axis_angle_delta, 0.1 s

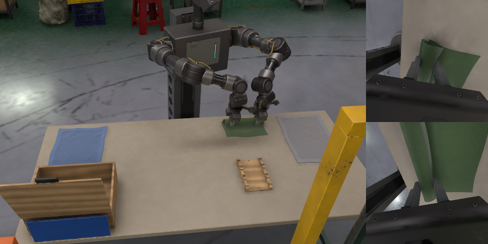R 477 21 35, -31 10 -95, 90 -29 -32, 31. L 521 159 34, -31 10 -95, 90 -29 -33, 31. Base. Camera 1757 -858 1259, -71 32 -63, 40 92 1

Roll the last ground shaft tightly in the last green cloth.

right position: -0.3 0.0 0.2; rotation: -0.38 -0.83 -0.40 0.1; gripper: 2.1
left position: -0.3 0.0 0.2; rotation: 0.78 0.56 -0.28 0.2; gripper: 2.1
base: 0.0 0.0 0.0
